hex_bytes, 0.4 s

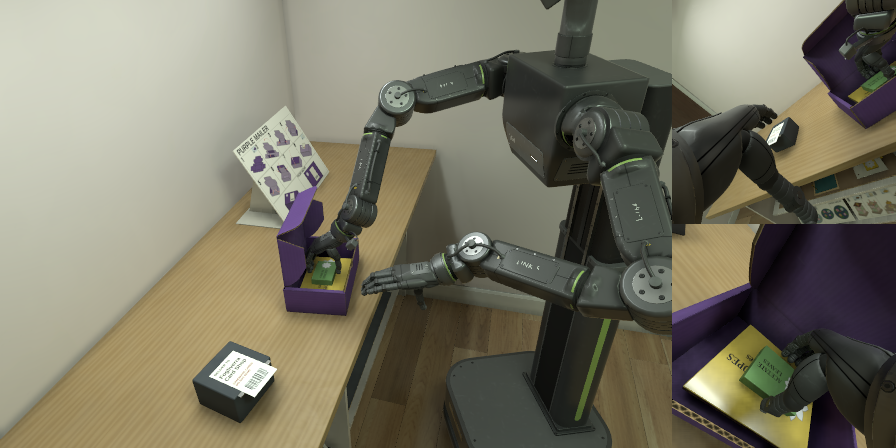R -84 776 1028, -1 100 0, -98 -1 18, 62, tips 13 2 104, 18 77 105, 4 76 105, -10 77 102, -22 76 91. L 72 667 771, -42 91 3, 90 42 -8, 81, tips 12 26 94, 17 -104 95, 3 -105 96, -10 -105 93, -25 -101 75. Base. Camera 1629, -4 53 85, 100 7 0

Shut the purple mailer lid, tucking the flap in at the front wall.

7C071556065D7F980139C8008008008008008008008008008008008008008008008038037FE800800800000800800800800800800800800800800800800800800800800800800
